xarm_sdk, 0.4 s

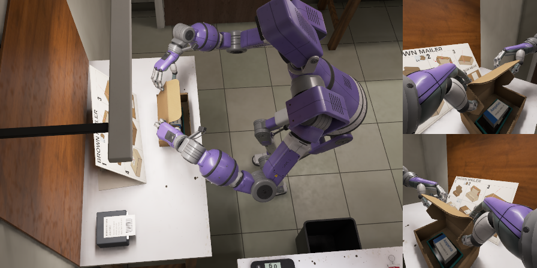R 578 -84 156, -2 59 -81, 87 41 28, 37, tips 15 21 125, 21 73 126, 4 72 125, -12 73 122. L 579 103 155, -2 -58 -81, -88 40 -27, 33, tips 15 -24 124, 24 -72 125, 6 -71 125, -10 -40 63. Base. Camera 554 836 1614, -6 -43 -90, -100 8 3
right.set_servo_cartesian([577.6, -83.8, 156.2, 161.0, -31.0, 125.4])
right.set_gripper_position(324)
right.move_thumb(14.7, 20.9, 124.7)
right.move_index(21.3, 73.1, 125.6)
right.move_middle(3.9, 72.0, 125.3)
right.move_ring(-12.3, 72.5, 121.6)
left.set_servo_cartesian([578.6, 102.6, 155.4, -161.9, -31.3, -124.1])
left.set_gripper_position(289)
left.move_thumb(14.9, -23.9, 123.9)
left.move_index(24.1, -71.7, 124.9)
left.move_middle(5.9, -71.4, 125.0)
left.move_ring(-10.1, -39.9, 63.3)
base.move(0.0, 0.0, 0.0)

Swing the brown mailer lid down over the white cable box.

right.set_servo_cartesian([555.3, -83.6, 119.2, 152.1, -25.2, 129.4])
right.set_gripper_position(303)
right.move_thumb(15.7, 23.1, 123.7)
right.move_index(21.2, 71.0, 125.6)
right.move_middle(3.9, 73.0, 125.3)
right.move_ring(-12.4, 73.3, 121.6)
left.set_servo_cartesian([554.8, 102.8, 117.7, -152.6, -25.5, -128.7])
left.set_gripper_position(318)
left.move_thumb(14.9, -21.8, 124.4)
left.move_index(24.1, -71.7, 125.5)
left.move_middle(5.9, -72.3, 125.0)
left.move_ring(-10.1, -40.0, 64.9)
